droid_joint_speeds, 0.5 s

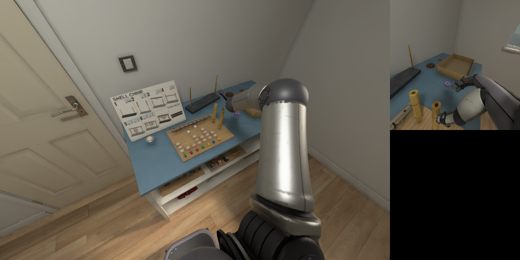R joints 130 30 -7 80 70 22 -17, 621 -460 1023, 61 7 -79, 11 -99 0, 59, tips 13 3 105, 20 73 106, 5 76 105, -9 34 56. Torso joints 830. Base. Head -23 47. Camera 125 -34 1503, 62 -27 -74, -39 -92 0

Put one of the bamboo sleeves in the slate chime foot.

[-0.01, 0.00, 0.00, -0.01, -0.01, -0.01, 0.01, 0.54, 0.000, 0.013, 0.000, 0.000, -0.011, 0.000, 0.000, -0.015, 0.000, 0.000, 0.000, 0.000, 0.000, 0.000, 0.000, 0.000, 0.00, 0.00]
